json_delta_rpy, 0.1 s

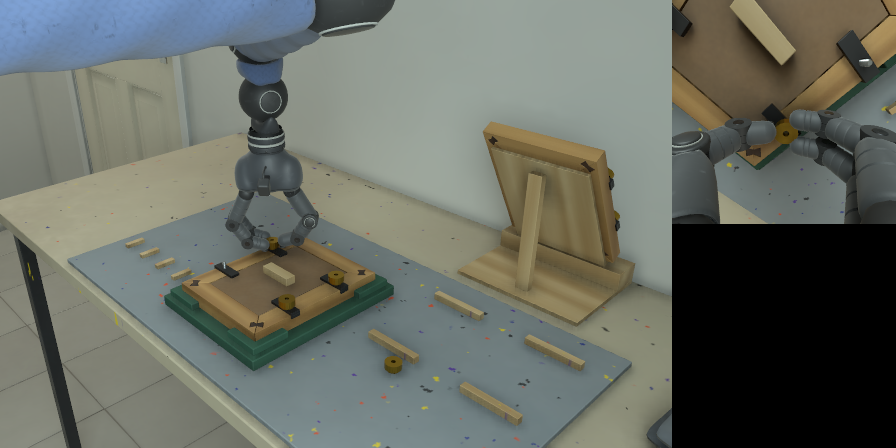R 778 -81 62, 1 0 -100, -69 73 -1, 13, tips 0 -20 158, 15 15 159, -15 18 160. Base. Camera 154 -921 614, 61 66 -44, 73 -68 -1

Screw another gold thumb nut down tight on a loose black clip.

{"arm": {"rotation": {"roll": 0.0, "pitch": 0.0, "yaw": -10.5}, "grip": 0.00}}
